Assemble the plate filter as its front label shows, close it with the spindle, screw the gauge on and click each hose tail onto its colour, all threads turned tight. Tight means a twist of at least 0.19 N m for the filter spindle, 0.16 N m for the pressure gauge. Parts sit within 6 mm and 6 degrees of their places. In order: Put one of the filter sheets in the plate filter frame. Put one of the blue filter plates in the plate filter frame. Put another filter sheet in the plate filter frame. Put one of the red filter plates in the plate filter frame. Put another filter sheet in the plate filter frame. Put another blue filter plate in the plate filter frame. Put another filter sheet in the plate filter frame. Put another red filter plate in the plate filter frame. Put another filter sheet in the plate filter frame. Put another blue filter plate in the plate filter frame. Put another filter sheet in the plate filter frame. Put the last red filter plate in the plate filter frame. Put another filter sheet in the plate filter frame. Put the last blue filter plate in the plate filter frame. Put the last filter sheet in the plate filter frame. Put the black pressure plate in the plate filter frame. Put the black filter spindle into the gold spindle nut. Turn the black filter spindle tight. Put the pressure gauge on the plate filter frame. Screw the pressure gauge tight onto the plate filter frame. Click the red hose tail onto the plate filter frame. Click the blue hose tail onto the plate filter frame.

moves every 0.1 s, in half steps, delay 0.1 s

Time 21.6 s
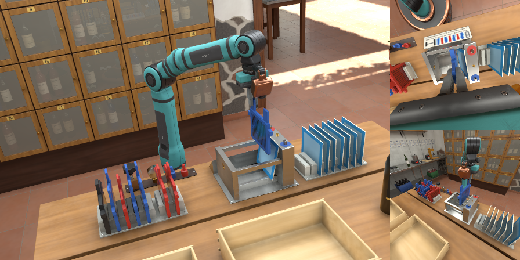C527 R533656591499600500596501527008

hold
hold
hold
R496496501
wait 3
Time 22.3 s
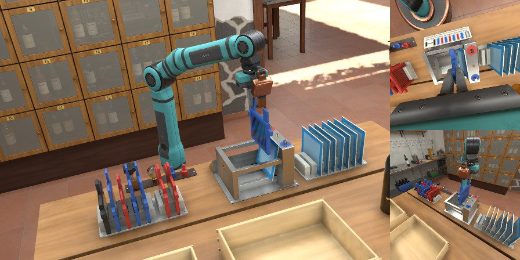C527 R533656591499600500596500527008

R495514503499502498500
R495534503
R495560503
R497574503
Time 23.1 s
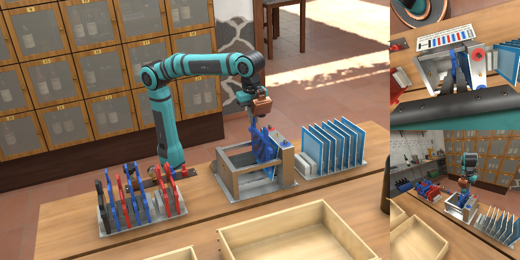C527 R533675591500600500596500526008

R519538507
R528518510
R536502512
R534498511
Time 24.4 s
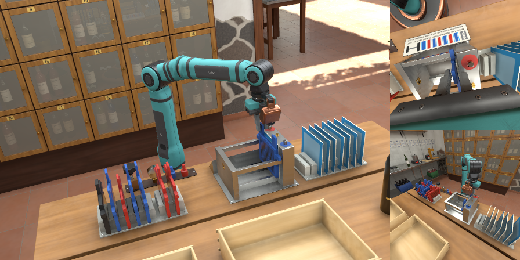C527 R541685593500600500596500526020

R497476503500496500500
R498456501500490500500
R504440501500474500500
R511436499500458500500
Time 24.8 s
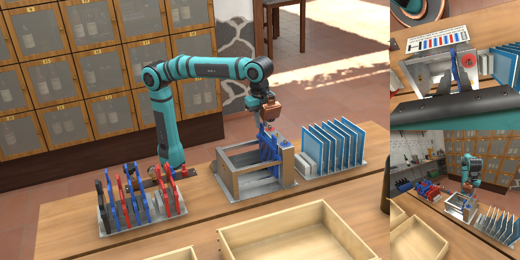C527 R541680593500600500595500530020

R528454497500434500500
R542476492500414500500
R555494491500398500500
R560500490500392500500
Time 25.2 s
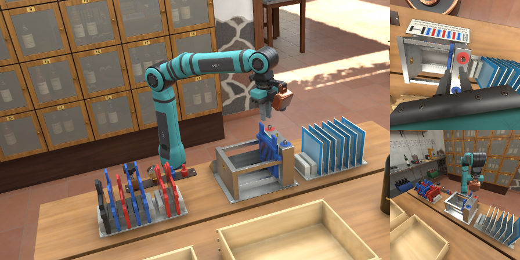C527 R546673592500600500575500566020

R560502493499388499500
R559502491499388498500
R559502491499388498500
R559502490500388500500
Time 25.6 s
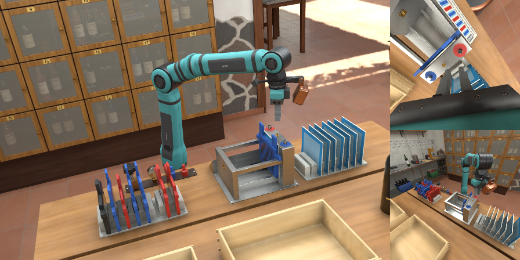C527 R557674590500600500515500599020

R559502490500386500500
R559500490500386500500
R559500490500388500500
R560502492500388500500
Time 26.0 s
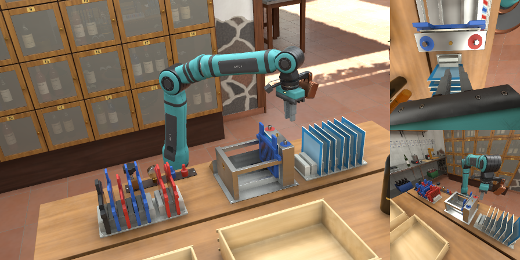C527 R569674588500600500448500585020

R560502492500388500500
R561502491500388500500
R558508490500390500500
R552520490500394500500
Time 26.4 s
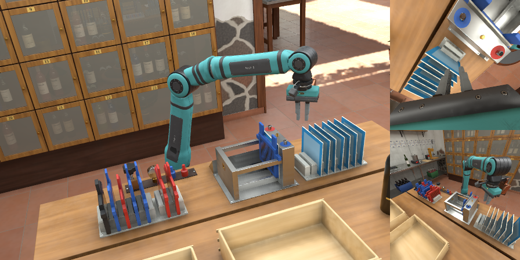C527 R580675586500600500405500532020

R540546494500412500500
R524568498500432500500
R510578501500458500500
R502572502500478500500
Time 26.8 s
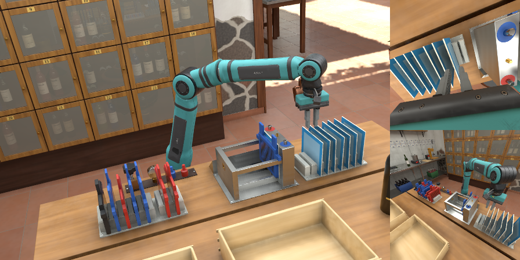C527 R587684585500600500402500480020

R498558502500492500500
R498546501
R498528501
hold
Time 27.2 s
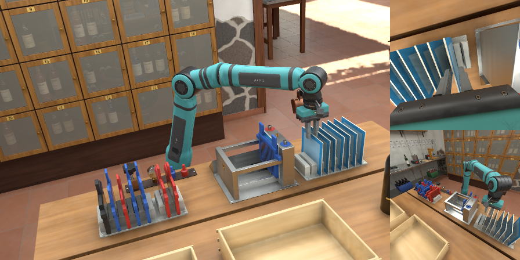C527 R587695585500600500403500474020

hold
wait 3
R498496501500500500480
hold
hold
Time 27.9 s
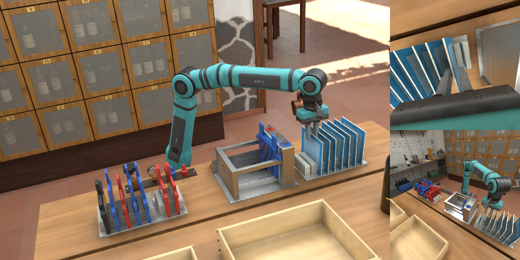C527 R587696585500600500403500474020

hold
R498486501
R498468501
R498436501
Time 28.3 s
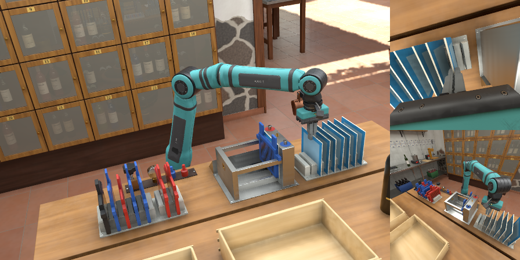C527 R587696585500600500403500474002

R499406504
R497382503500502500500
R497370503500504500500
R491364502499518496500
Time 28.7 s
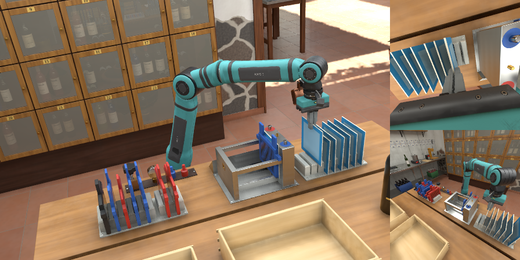C527 R587682585500600500403500474002

R487364501498538493500
R477366501496564489500
R470372499496588485500
R458388498497604484500
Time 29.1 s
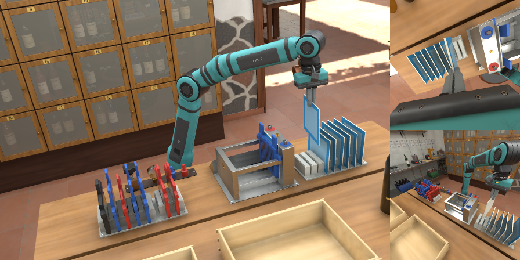C527 R586658584503600499400503494002

R446410497499610486500
R432440493501612489500
R420468488503612492500
R411486486505612494500
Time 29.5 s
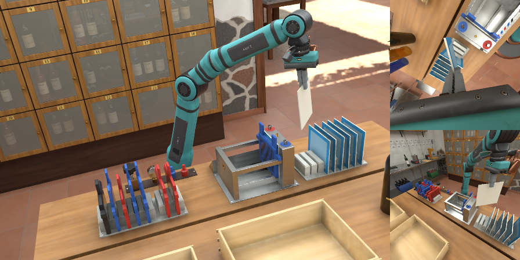C527 R577641583509599494418511556002

R407494485507612496500
R407496486507612497500
R408498485508612497500
R406498487509612498500
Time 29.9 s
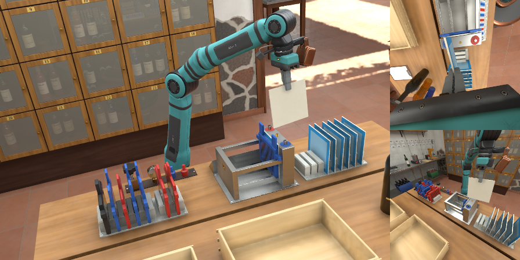C527 R561640580507599492474509596002

R405496487508612497500
R407496488508612497500
R408496487508612498500
R411500488507608497500
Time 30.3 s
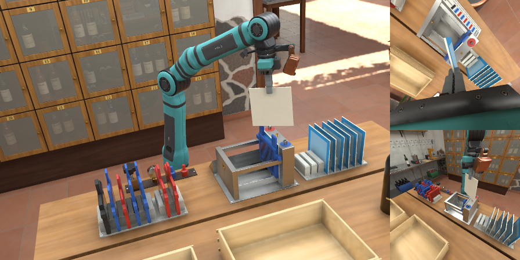C527 R545640578504600494542503591002

R422506489506600498500
R445524495504582501500
R476548502504562505500
R505576507502542508500
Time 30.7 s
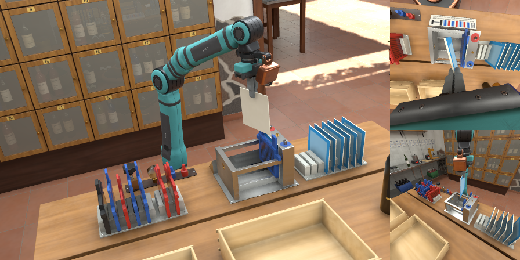C527 R531642575503600497587499549002

R524592511500528509500
R527592512501518509500
R526574511500512506500
R517546507501508504500
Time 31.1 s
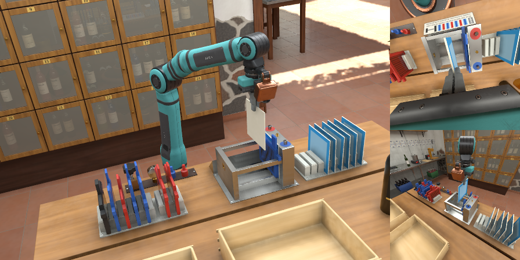C527 R533655576497600498595503530002

hold
hold
R497498503
hold
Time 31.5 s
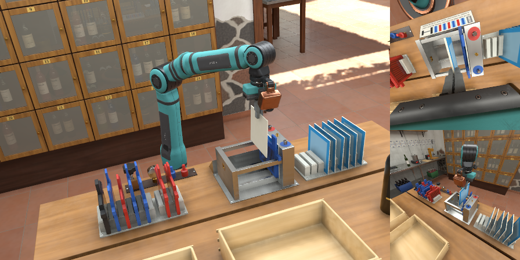C527 R536663577494600499596506526002

hold
R501512502
R503530503500498500500
R503554503
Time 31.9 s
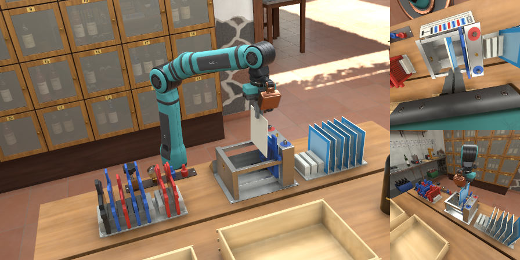C527 R536663577494600499596506526002

R501568504
R499582504
R497588503
R498578501
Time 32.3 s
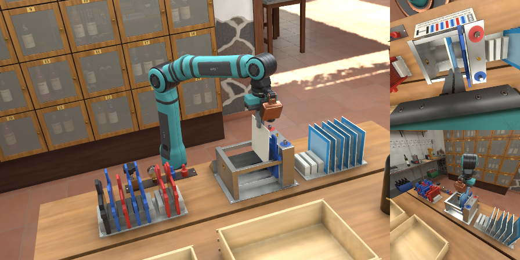C527 R537675578494600499596506527002

R498562501
R498542501
R497530503
R498516501
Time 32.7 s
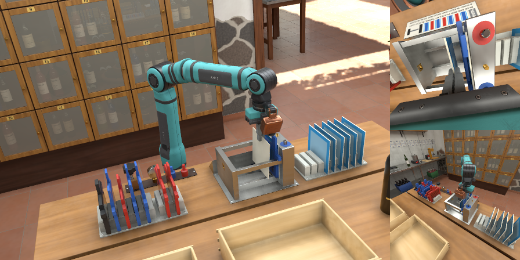C527 R537688578494600499596506527002

hold
R498498501
hold
hold
R497498503500500500518
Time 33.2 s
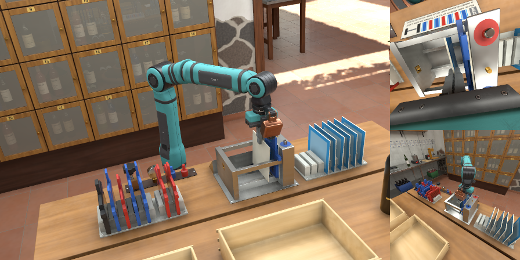C527 R537690578494600499596506527002

hold
hold
hold
R499486502
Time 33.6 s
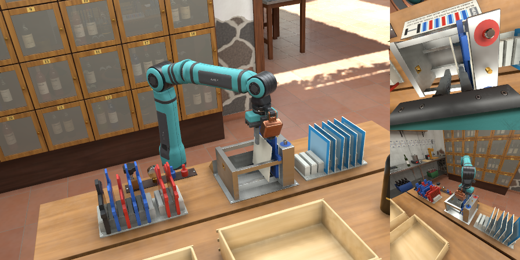C527 R537691578494600499596506527020

R499468502
R499446502
R496430501
R479432494
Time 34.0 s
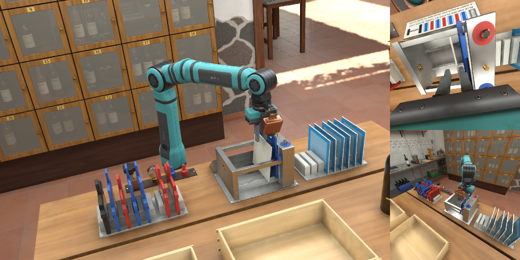C527 R537686578494600499596506527020

R456450486
R425470477501500498500
R399484468
R381488463
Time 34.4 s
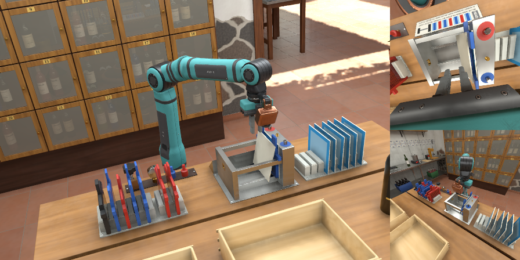C527 R531677575495600499596505527020

R374490459501500498500
R374492459
R372490459499500498500
R372492459
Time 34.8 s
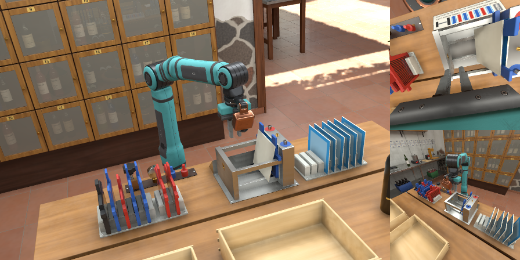C527 R510675568497600499596503527020

R372492459501500498500
R374492459
R375490457
R375490458498500499500
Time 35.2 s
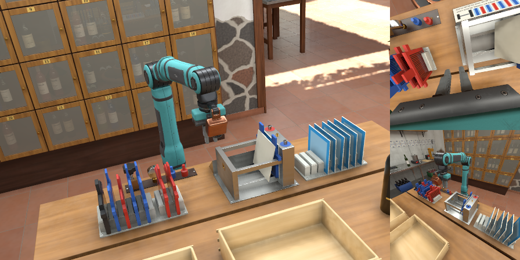C527 R487674560498600500596502527020

R373492457
R376494460501500498500
R382496462
R399510466
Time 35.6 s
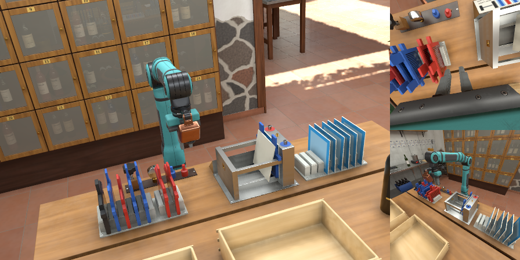C527 R465673553500600500596500526020

R424532475
R454558486
R479576494
R494576498
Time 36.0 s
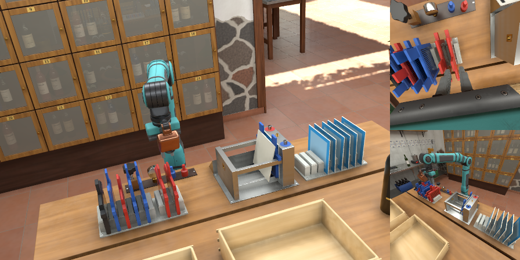C527 R451676548500600500596500526020

R499562502
R499540502498500499500
hold
hold
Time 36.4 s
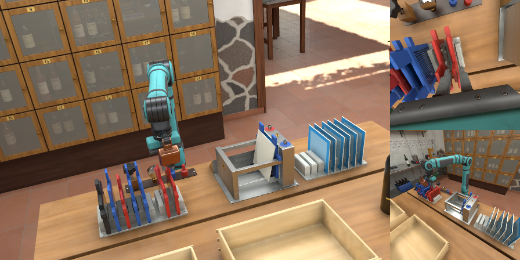C527 R450690547500600500596500527020

R501498502
hold
hold
hold
hold
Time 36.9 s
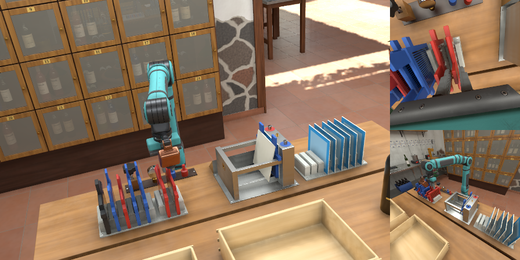C527 R450691547500600500596500527020

R501498502
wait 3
R499498502500500500480
hold
hold
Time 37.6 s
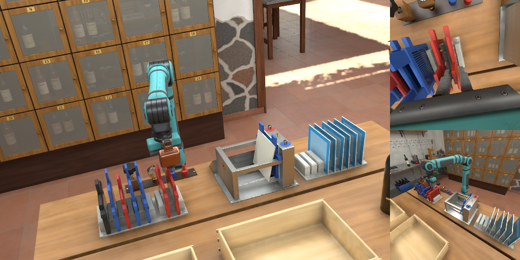C527 R450691547500600500596500527016

hold
R499494502
R499478502
R499456502
R501422502
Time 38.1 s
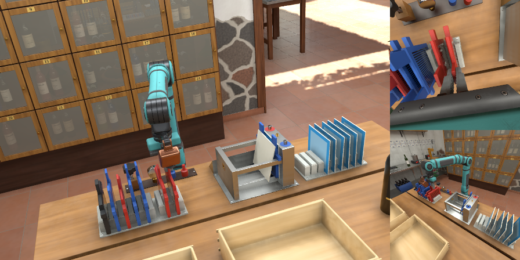C527 R450690547500600500596500527008

R501396502
R503376503
R507372504
R522378512
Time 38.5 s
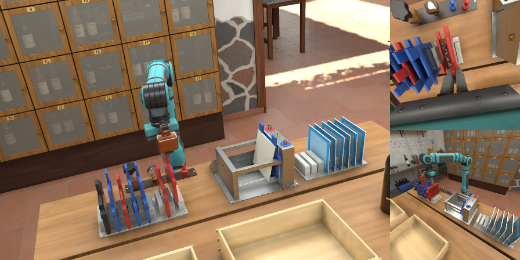C527 R450674547500600500596500527008

R542390522
R572412534
R594434542
R611458549
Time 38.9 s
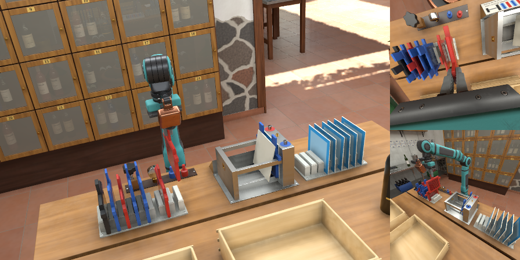C527 R456654550500600500596500526008

R616472552
R619482551
R619486549
R622492546
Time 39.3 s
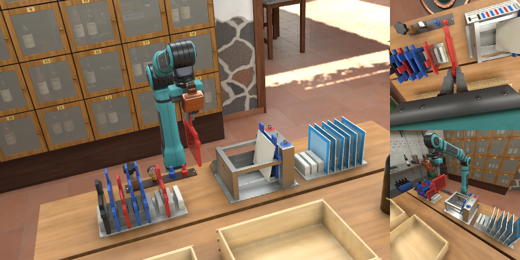C527 R477648559499600500596501527008

R622496546
R623500544
R623504542
R622516538
